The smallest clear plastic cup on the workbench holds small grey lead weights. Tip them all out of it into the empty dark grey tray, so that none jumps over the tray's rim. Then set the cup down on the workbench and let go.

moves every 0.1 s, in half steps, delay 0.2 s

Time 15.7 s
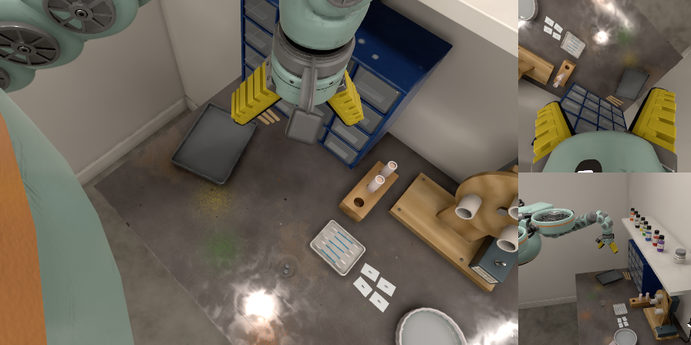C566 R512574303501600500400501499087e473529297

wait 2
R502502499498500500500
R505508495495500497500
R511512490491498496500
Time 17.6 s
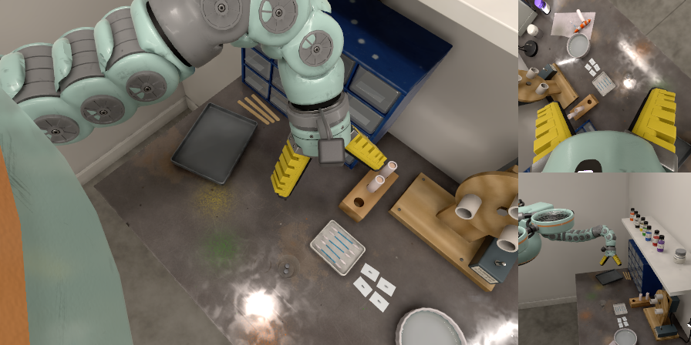C566 R526595291530583454406520473087e471559306

R499542494474478490500e469582499
R493544494473480491500
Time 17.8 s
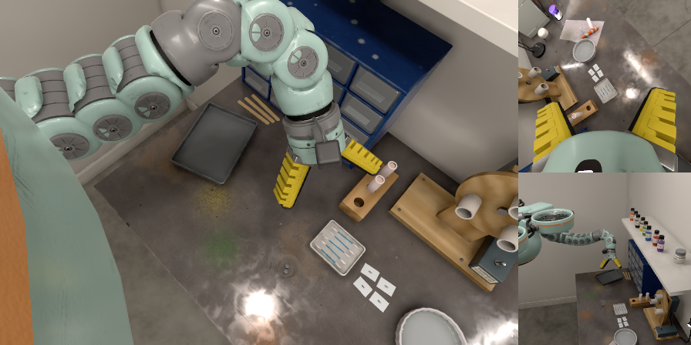C566 R528601290539575446410520462087e468572307

R489544495475480492500
R484544496477480494500
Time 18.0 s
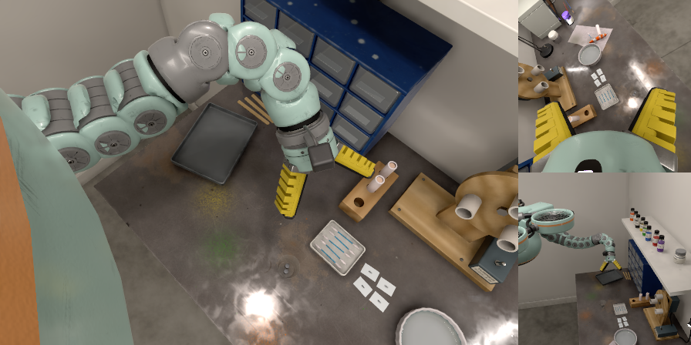C566 R527604289544570443413519455087e466576306

R481540495479482495500
R478540497480482497500
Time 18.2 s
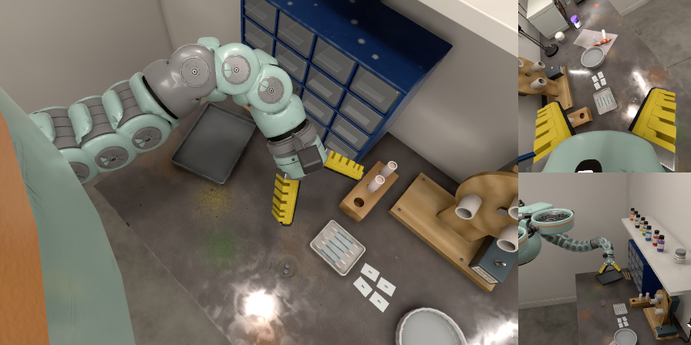C566 R526609289550563441417517447087e462584306

R475538494482484498500
R473534491484484496500e453556491
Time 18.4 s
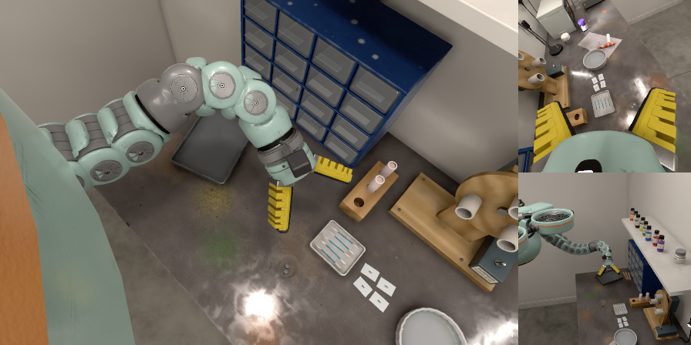C566 R524613288555557440421514441087e458591305

R473530491486486497500
R470528489488488499500
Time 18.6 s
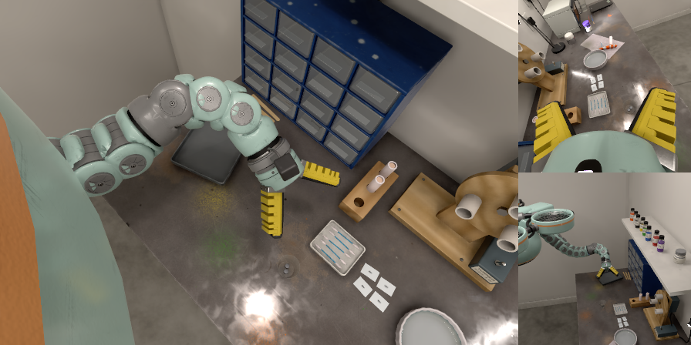C566 R521617287560553439425510435087e453597302

R470526487487490501500
R478518490490492500500
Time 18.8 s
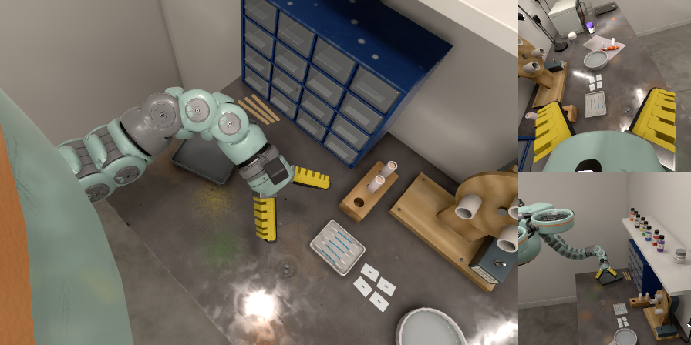C566 R519620287563549440428508431087e448603302

R477518492492494498500
R480516491494496499500e470520495
